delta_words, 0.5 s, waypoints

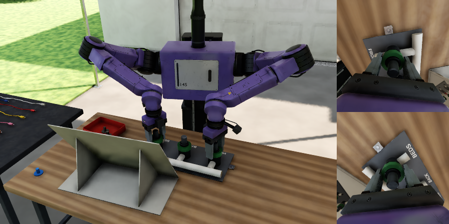R -94 738 1085, 0 100 1, 79 0 61, 57. L 142 738 975, 0 100 0, -71 0 -70, 57. Base. Camera 799, -3 49 87, 100 6 0

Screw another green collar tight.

R near 1 cw 71 close 15 L left 1 up 1 away 1 cw 71 close 15 B500500500
